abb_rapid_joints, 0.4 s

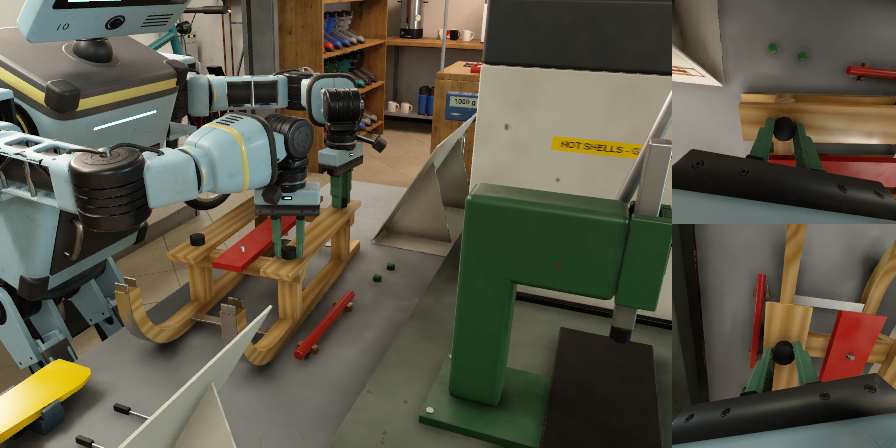R joints 110 13 -85 86 -93 95 139, 502 -14 981, 0 0 -100, -92 -40 0, 27. L joints 109 52 -84 106 89 -94 -134, 486 265 981, 0 0 -100, -14 -99 0, 27. Torso joints 443. Base. Camera 972 -900 1436, -36 85 -38, 92 40 1
T_ROB_R: MoveAbsJ [110.0,12.9,-85.0,85.8,-92.7,94.5,139.4], vmax, fine, tool0;
T_ROB_R: g_MoveTo 26.6;
T_ROB_L: MoveAbsJ [109.0,51.8,-83.8,106.0,88.8,-94.0,-134.3], vmax, fine, tool0;
T_ROB_L: g_MoveTo 26.6;
Set_torso [443.0];
Set_base [0.0,0.0,0.0];

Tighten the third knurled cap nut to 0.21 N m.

T_ROB_R: MoveAbsJ [109.8,12.6,-84.6,85.7,-93.4,94.9,166.4], vmax, fine, tool0;
T_ROB_R: g_MoveTo 0.0;
T_ROB_L: MoveAbsJ [109.4,52.0,-84.3,106.2,89.1,-93.7,-166.5], vmax, fine, tool0;
T_ROB_L: g_MoveTo 0.0;
Set_base [-0.1,0.0,0.0];
